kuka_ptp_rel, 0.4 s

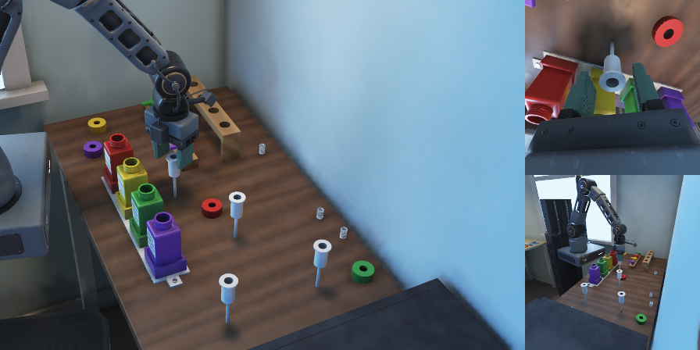R joints -9 21 122 0 37 -36, 435 56 872, 1 0 -100, 70 -71 1, 50. Torso joints 458. Base. Camera 338 -1093 1728, 19 76 -62, 98 -21 5

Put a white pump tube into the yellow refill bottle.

GRIP(25.6)
